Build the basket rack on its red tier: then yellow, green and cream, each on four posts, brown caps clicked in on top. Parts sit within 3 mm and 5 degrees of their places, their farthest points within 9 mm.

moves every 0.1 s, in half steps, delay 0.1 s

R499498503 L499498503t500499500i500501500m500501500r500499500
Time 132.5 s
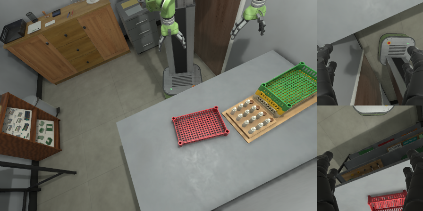C559 R492646435500600500600500498126t518426647i518574647m482574647r482426647e460604502 L597646438500600500400500502126t518574647i518426647m482426647r482574647e559606501

R506498492496500499500 L505498490497500499500t500494500i500506500m500506500r500494500
R518496473490498495500 L514498472495500498500t500488500i500512500m500512500r500488500
R533494449484498491500 L527498449492500496500t500489500i500511500m500511500r500488500
R547492427479498488500 L538498426492500494500t500491500i500511500m500511500r500489500
R542492412475500488500 L546498411489500493500t500494500i500511500m500511500r500489500
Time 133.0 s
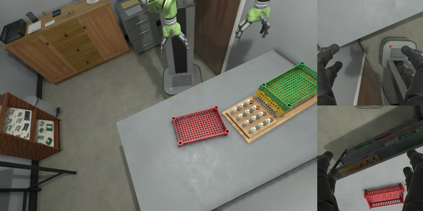C559 R497645427504600493600496499126t518426647i518574647m482574647r482426647e462606498 L600646431502600497400502502107t518562647i518438647m482438647r482561647e561607497

R525492405473504488500 L549498403487500492500t500495500i500511500m500511500r500489500
R480492416478514491500 L554498405483498493500t500495500i500511500m500511500r500489500
R433492434485522494500 L558500410481496494500t500493500i500511500m500511500r500489500
R399494452490528497500 L563504419477492495500t500492500i500511500m500511500r500489500
R389496460493530498500 L570510426475490496500t500492500i500511500m500511500r500488500
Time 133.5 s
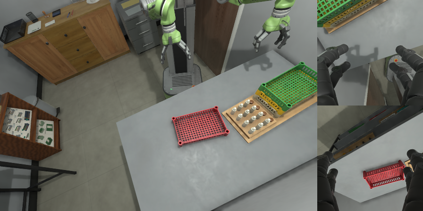C559 R496644407509597476599489492126t518426647i518574647m482574647r482426647e464611489 L613646408506599487400506500084t518553647i518453647m482453647r482546647e571607480

R387498465496530499500e476494491 L577516429472486499500t500491500i500512500m500512500r500488500e543510464
R386498469496530501500 L584522431471484501500t500491500i500512500m500512500r500488500
R387498477498530501500 L585524433471484501500t500491500i500512500m500512500r500488500
R385498486498530501500 L584522437471484501500t500489500i500512500m500512500r500489500
R382498496498530501500 L574520445473484501500t500488500i500506500m500506500r500494500
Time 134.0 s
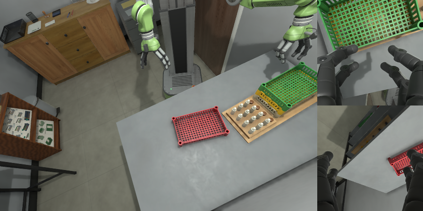C559 R465643397503596471593486465126t518426647i518574647m482574647r482426647e457611487 L636652387509593465401504486049t518538647i518472647m482472647r482527647e583607471

R381498505501530502500 L562516453477486500500t500487500i500505500m500505500r500496500
R381498511501530502500 L545512466483490499500t500498499i500504499m500504499r500496499
R381500517501530502500 L532508476487494498500t500490496i500517494m500517494r500483494
R383500523501528502500 L520504489491496499500t500496500i500501500m500501500r500499500
R387500528501528502500 L508500497t500493499i500507498m500507498r500493498
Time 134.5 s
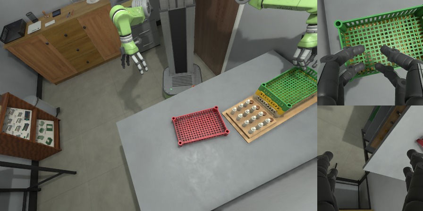C559 R435643398495596471580487442126t518426647i518574647m482574647r482426647e451611487 L649656377511587452403500477020t518522645i518486644m482486644r482514644e591604466

R389498534498530501500 Lt500485496i500517493m500517493r500483493
R389500540498530501500 Lt500500501i500494502m500494502r500506502
R391500546501530502500
R394500549501528502500e477494506
R405498545501526502500e479494505 Li500494501m500494501r500506501
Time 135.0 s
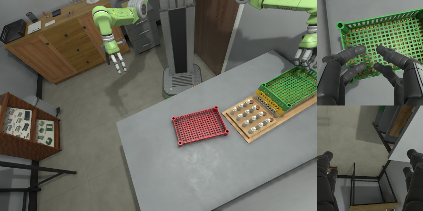C559 R406643408488596473563486423126t518426647i518574647m482574647r482426647e445612489 L650656376512587451403500476020t518519646i518483646m482482646r482517646e592604466

R419498540501524502500e480496503 Lt500501500i500498500
R440500533501518502500e485498501
R456500526500512500500e489498499
R475500515500506500500e493498498
Re497500497
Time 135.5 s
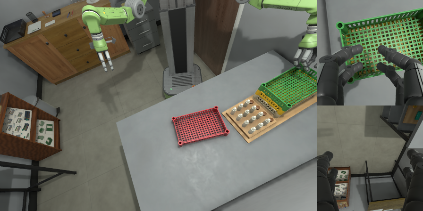C559 R389643416484596475550486414126t518426647i518574647m482574647r482426647e440611491 L650656376512587451403500476025t518521646i518479647m482479647r482521647e592603466

R497498503
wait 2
R501500502
hold
R499500504 L497496503
hold
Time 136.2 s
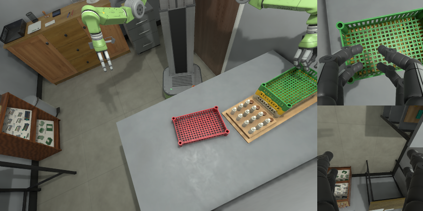C559 R389643416483596476550487414126t518426647i518574647m482574647r482426647e440611491 L650656376512587451403500476025t518521646i518479647m482479647r482521647e592604466

hold
hold
B501499500
B505496500
B514489500
L496498499 B524481500
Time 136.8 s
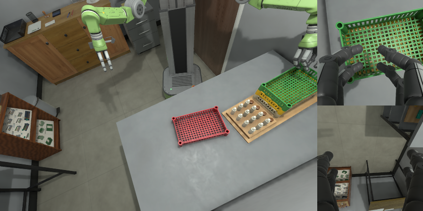C559 R389643416483596476550487414126t518426647i518574647m482574647r482426647e439611490 L649655376512587451403500476025t518521646i518479647m482479647r482521647e591604465

B534474500
B542468500
B548463500
B552460500
B554458500
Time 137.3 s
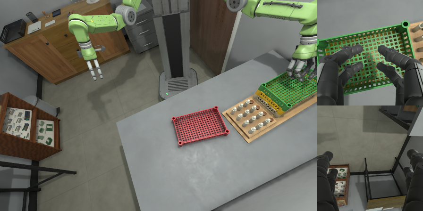C559 R374643398483596476550487414126t518426647i518574647m482574647r482426647e425611472 L635655359512587451403500476025t518521646i518479647m482479647r482521647e577604448

B554458500
B553458500
B550461500
B546465500
B539470500
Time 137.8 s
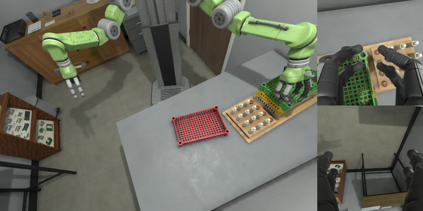C559 R352643371484596476550487414126t518426647i518574647m482574647r482426647e404611446 L613655332512587451403500476025t518521646i518479647m482479647r482521647e555604421

B531476500
B522483500
B512491500
hold
hold
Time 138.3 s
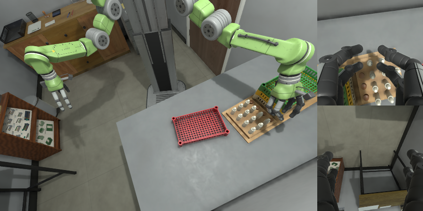C559 R340644357484596476550487414126t518426647i518574647m482574647r482426647e392611432 L601655317512587452403500476025t518521646i518479647m482479647r482521647e544604407

hold
hold
hold
hold
hold
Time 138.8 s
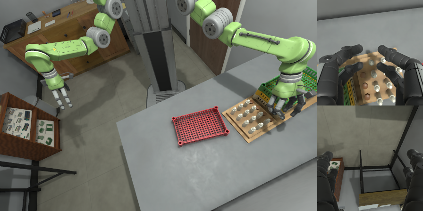C559 R342643358483596475550487414126t518426647i518574647m482574647r482426647e392611432 L602655318512587451403500476025t518521646i518479647m482479647r482521647e544604407

hold
hold
hold
L499518504
L497540503
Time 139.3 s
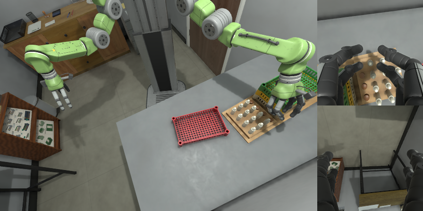C559 R341643357483596476550487414126t518426647i518574647m482574647r482426647e392611432 L602655318512587451403500476025t518521646i518479647m482479647r482521647e544604407

L493560504
L493562504
L496550506
L498532507
L499516504
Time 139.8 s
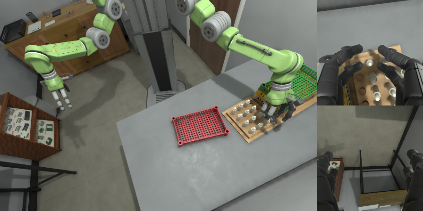C559 R341643357484596476550487414126t518426647i518574647m482574647r482426647e392611432 L601669318512587452403500476025t518521646i518479647m482479647r482521647e543607407

hold
hold
hold
L496514501t500498500i500503500m500503500r500497500
L496530501t500495500i500505500m500505500r500495500
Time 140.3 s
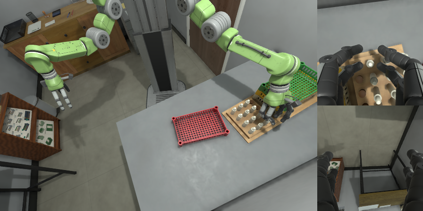C559 R341643357483596476550487414126t518426647i518574647m482574647r482426647e392611432 L601671318512587451403500476025t518521646i518479647m482479647r482521647e543607407

L496534501i500505500m500505500r500495500
L498524501t500495500i500505500m500505500r500495500
L498512501t500495500i500505500m500505500r500495500
L499504503t500496499i500507498m500507498r500493498
Lt500486494i500521491m500521491r500479491
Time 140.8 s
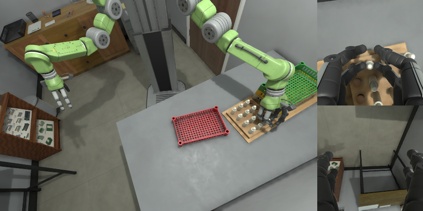C559 R341643357483596476550487414126t518426647i518574647m482574647r482426647e392611432 L600678318512587452403500476010t518513646i518487647m482486647r482514647e544608406

Lt500478488i500531481m500532481r500468481
Lt500483491i500524486m500530483r500470483
L499494503t500505503i500492504m500500501r500500501
L499480503t500506503i500491504r500501501
L499460503t500506502m500500501
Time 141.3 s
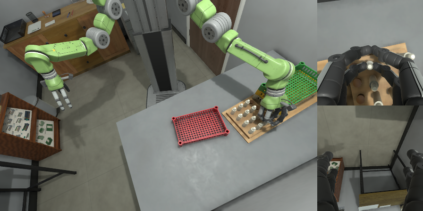C559 R341643357483596476550487414126t518426647i518574647m482574647r482426647e392611432 L600677318512587451403500476000t518509645i518494644m482487647r482512647e544608406

L496438501t500503501r500499500
L491422503500502500500
L472412505500508500500m500502499
L452410508500514500500r500497499
L427428510500524500500t500499500i500501500m500503499
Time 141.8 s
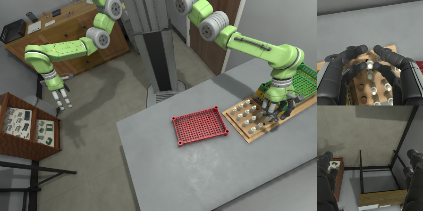C559 R341643357483596476550487414126t518426647i518574647m482574647r482426647e392611432 L597660319511586451402500479009t518513647i518488646m482487647r482513647e542607409

L408454515501530502500
L393482515501534502500m500503499r500497499
L389498517501536502500
L388508517501538502500m500504499r500496499e458526525
L388508517501538502500e460524524
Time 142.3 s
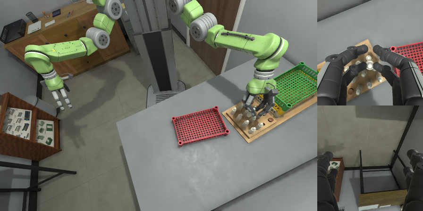C559 R341643357483596476550487414126t518426647i518574647m482574647r482426647e392611432 L572652322497586450400500506007t518512647i518489646m482487647r482513647e532610415

L388508517501538502500e463520521
L388508517501540502500m500504498e465514520
L388510517501540502500r500496498e467514520
L388510517501540502500r500495498
L388510517501538502500m500504498
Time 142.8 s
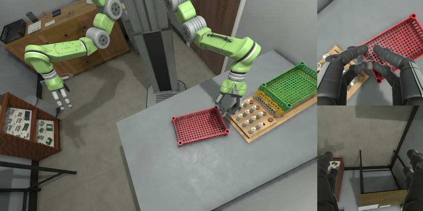C559 R341643357483596476550487414126t518426647i518574647m482574647r482426647e392611432 L544654326481587454408500538007t518512647i518489646m482487647r482513647e522615421

L388508517500538500500m500505498
L389508517500538500500
L390508518501538502500r500495498
L390508518501538502500
L390510518501538502500
